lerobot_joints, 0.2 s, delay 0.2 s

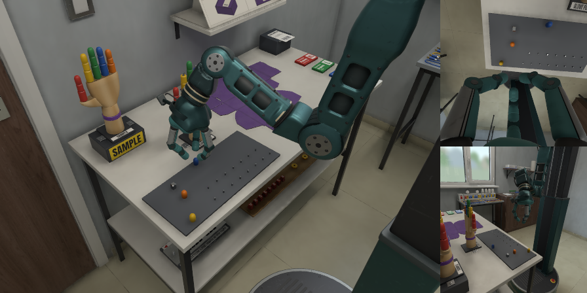R joints -21 3 117 29 -92 138, 380 172 210, 0 -1 -100, -33 -95 1, 25, tips 0 -21 152, 18 10 152, -18 10 152. Torso joints 805. Base. Camera -147 542 790, 57 -49 -66, -66 -75 -1
{"j1.pos": -21.0, "j2.pos": 3.0, "j3.pos": 117.1, "j4.pos": 29.2, "j5.pos": -91.8, "j6.pos": 138.5, "grip.pos": 17, "thumb_x.pos": 0.0, "thumb_y.pos": -20.9, "thumb_z.pos": 152.3, "index_x.pos": 17.7, "index_y.pos": 10.2, "index_z.pos": 152.3, "middle_x.pos": -17.9, "middle_y.pos": 10.4, "middle_z.pos": 152.1, "t1.pos": 805.2, "forward.pos": 0.0, "left.pos": 0.0, "turn_left.pos": 0.0}

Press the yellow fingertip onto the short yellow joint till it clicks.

{"j1.pos": -29.8, "j2.pos": -2.8, "j3.pos": 103.0, "j4.pos": 25.2, "j5.pos": -68.6, "j6.pos": 139.5, "grip.pos": 17, "thumb_x.pos": 0.0, "thumb_y.pos": -20.5, "thumb_z.pos": 152.3, "index_x.pos": 17.1, "index_y.pos": 10.2, "index_z.pos": 152.0, "middle_x.pos": -18.3, "middle_y.pos": 10.4, "middle_z.pos": 152.2, "t1.pos": 805.2, "forward.pos": 0.0, "left.pos": 0.0, "turn_left.pos": 0.0}
